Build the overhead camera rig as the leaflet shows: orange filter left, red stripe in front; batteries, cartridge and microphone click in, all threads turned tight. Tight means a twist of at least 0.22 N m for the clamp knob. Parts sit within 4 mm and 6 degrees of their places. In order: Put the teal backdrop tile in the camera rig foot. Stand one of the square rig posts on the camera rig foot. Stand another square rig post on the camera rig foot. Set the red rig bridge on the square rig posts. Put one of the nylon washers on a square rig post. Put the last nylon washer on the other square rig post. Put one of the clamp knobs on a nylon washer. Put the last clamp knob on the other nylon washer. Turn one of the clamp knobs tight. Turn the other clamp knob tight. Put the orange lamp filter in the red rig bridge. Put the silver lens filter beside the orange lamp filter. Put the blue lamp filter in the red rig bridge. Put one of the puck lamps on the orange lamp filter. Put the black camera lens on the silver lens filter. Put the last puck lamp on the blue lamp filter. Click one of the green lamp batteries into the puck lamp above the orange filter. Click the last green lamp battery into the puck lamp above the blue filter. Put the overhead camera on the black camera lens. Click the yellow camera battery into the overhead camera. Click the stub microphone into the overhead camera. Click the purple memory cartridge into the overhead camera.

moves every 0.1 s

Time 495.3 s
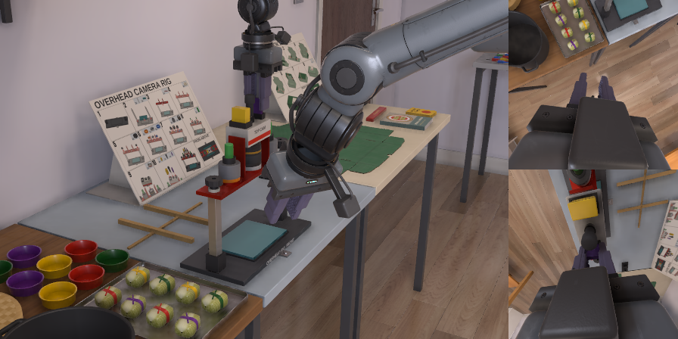C521 R504599595500600499414500551023e547500648 L511607473476583551591500542025e589511416

R504512501
hold
hold
hold
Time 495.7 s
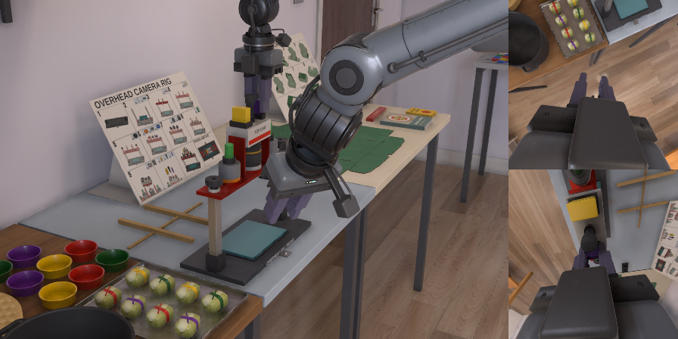C521 R504600595499600499414500551023e547501649 L511607474476583551591500542025e589511416

R504509501
hold
R502504500
R501501499500500499517
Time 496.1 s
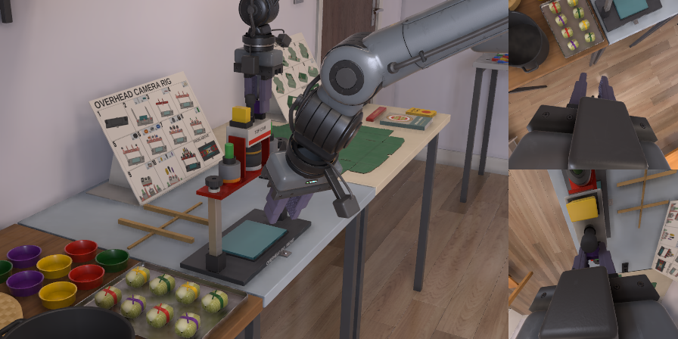C521 R504601595499600499414500551023e546501649 L511607473476583551591500542025e589511416

R501500498500500499500
hold
hold
R499498500
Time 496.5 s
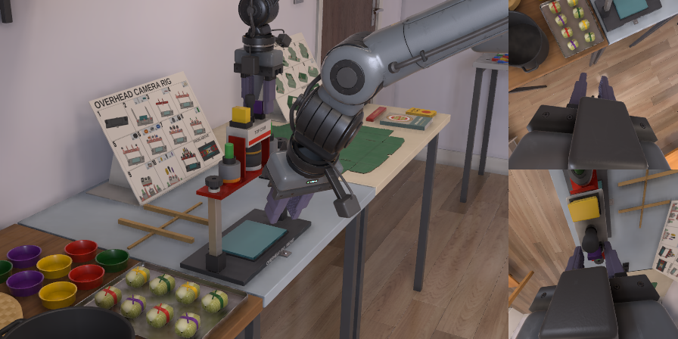C521 R505601594500600499414500551040e546501648 L511607473476583551591500542025e589511416

R499492500
R500485500
R501483501
R501482501500500500530e504485500
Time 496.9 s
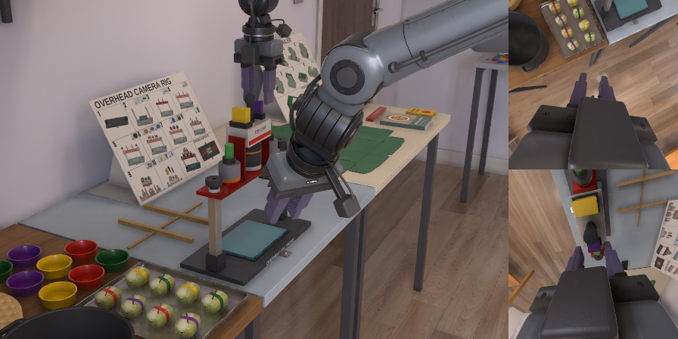C521 R505594594500600499414500551040e547498649 L511607473476583551591500542025e589511416

R504480501e505484502
R511478504
R525478509
R538480513
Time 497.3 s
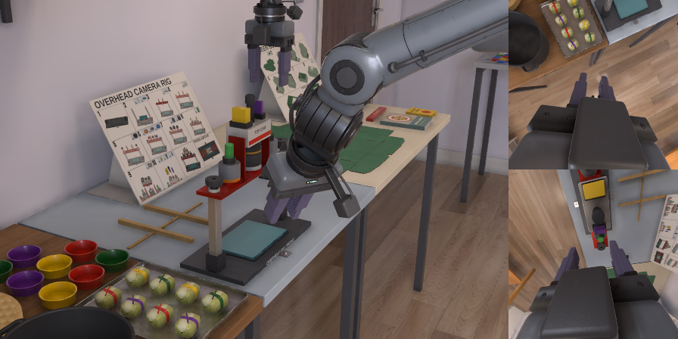C521 R513585597500600499414500551067e551492653 L511607473476583551591500542025e589511416

R545489516
R547497516
R539500513e515496521
R528500509e512491512
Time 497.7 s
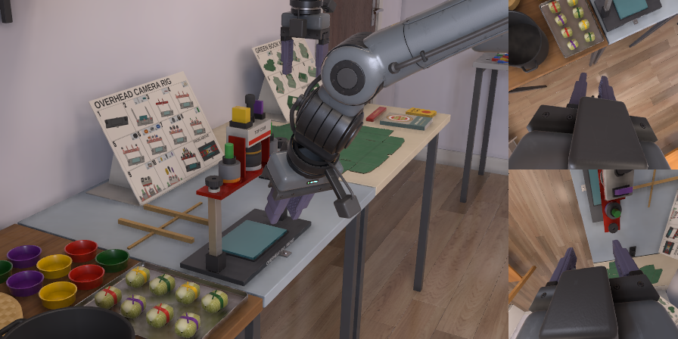C521 R531583603499600499414500551070e559489666 L511607473476583551591500542025e589511416

R515500505e507493505
hold
hold
hold
R500501500500500499524 L500500500500500500540
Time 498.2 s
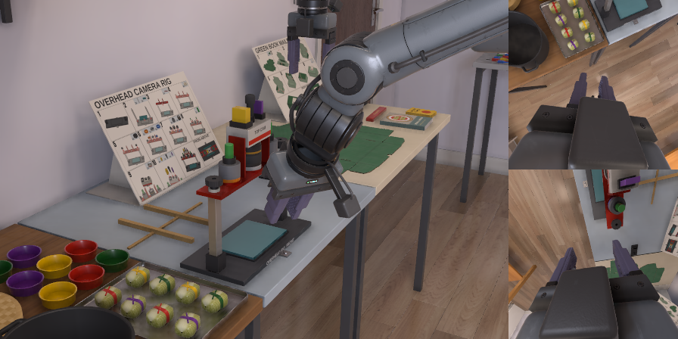C521 R533583603500600499414500551070e561487667 L511607473476583551591500542025e589511416

L500500500500500500540
L500500500500500500540
L500500500500500500540
L500500500500500500540
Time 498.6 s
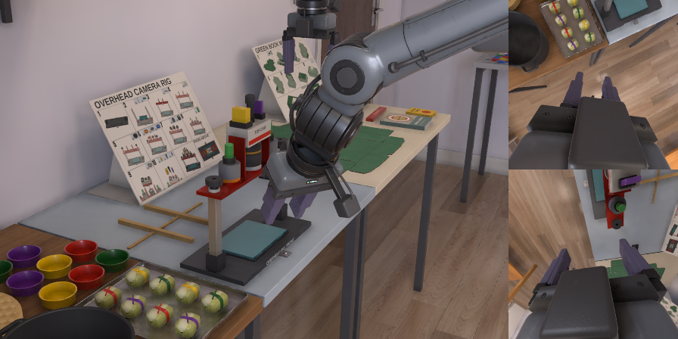C521 R533583603501600499414501551094e561488667 L511607473476583551591500542045e589511416

L500500500500500500540
L500500500500500500534
hold
hold
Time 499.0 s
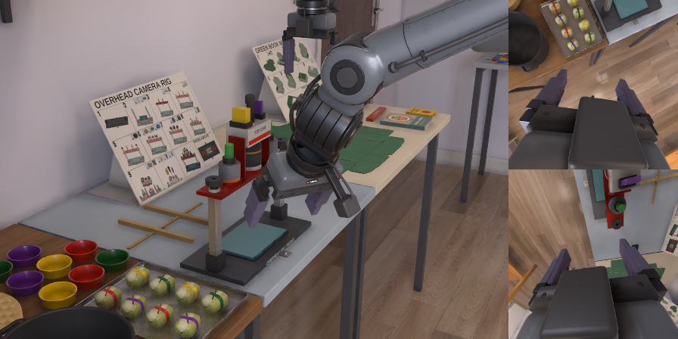C521 R533583603501600499414501551094e561488667 L511607473476583551591500542094e589511416

hold
hold
hold
hold
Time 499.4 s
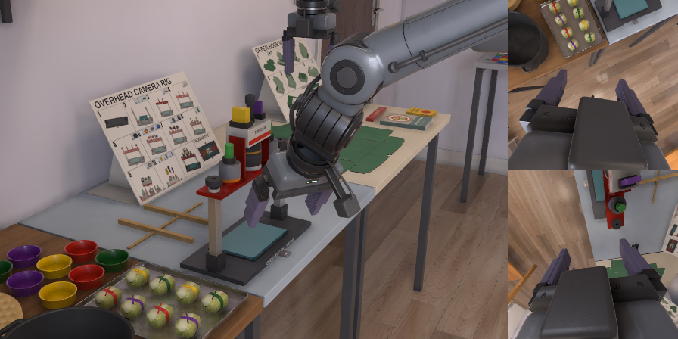C521 R533583603501600499414501551094e561488667 L511607473476583551591500542094e589511416

hold
hold
hold
hold
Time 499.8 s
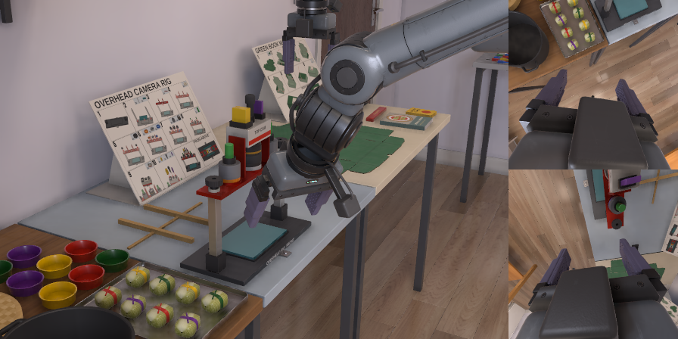C521 R533583603501600499414501551094e561488667 L511607473476583551591500542094e589511416

done
